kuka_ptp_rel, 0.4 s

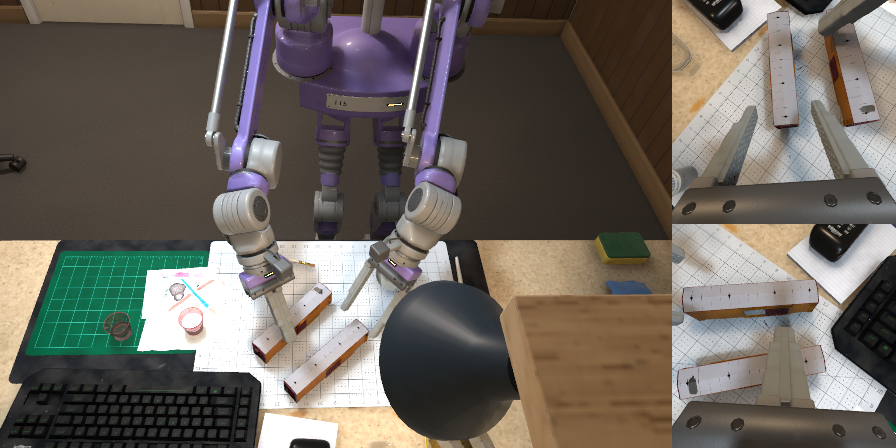R joints 9 50 113 28 57 130, 723 -203 74, 50 30 -81, 52 -85 0, 0. L joints -13 50 111 24 54 134, 697 -74 85, 40 -45 -80, -75 -66 -1, 61. Torso joints 291. Camera 1139 -176 916, -62 6 -78, 4 100 5

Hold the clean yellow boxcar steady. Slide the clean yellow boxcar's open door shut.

R: PTP_REL {A1 -0.56, A2 2.15, A3 0.31, A4 -0.33, A5 -0.26, A6 0.60}
R: GRIP(0.2)
L: PTP_REL {A1 -0.14, A2 2.16, A3 1.14, A4 -0.08, A5 -0.04, A6 0.14}
L: GRIP(54.3)
